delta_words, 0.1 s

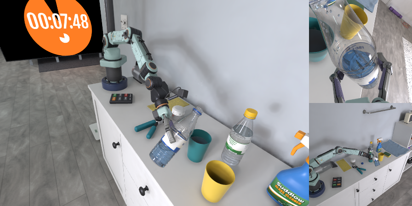R 79 338 347, 35 59 -73, -37 -63 -69, 60. Camera 457, 3 52 85, 100 -5 0

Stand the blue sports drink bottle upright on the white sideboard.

R right 4 up 9 away 26 tipaway 6 cw 1 tipright 11 close 9
